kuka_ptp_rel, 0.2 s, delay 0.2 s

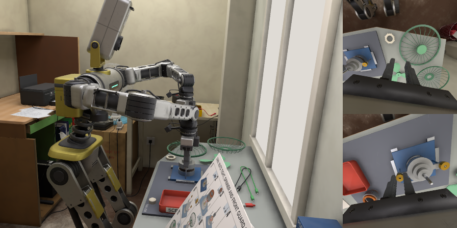R joints 91 29 -104 96 -90 76 -114, 449 -99 89, 0 0 -100, -1 100 0, 19. L joints 102 47 -101 113 -83 85 -135, 405 176 176, 0 0 -100, 34 94 0, 28. Torso joints 391. Base. Camera 544 -1234 579, -14 96 -25, 99 16 4

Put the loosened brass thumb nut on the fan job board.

R: PTP_REL {A1 0.25, A2 0.40, A3 0.67, A4 0.46, A5 0.18, A6 0.56, A7 -21.66}
R: GRIP(13.7)
L: PTP_REL {A1 0.03, A2 0.01, A3 0.02, A4 0.08, A5 0.00, A6 0.02, A7 0.07}
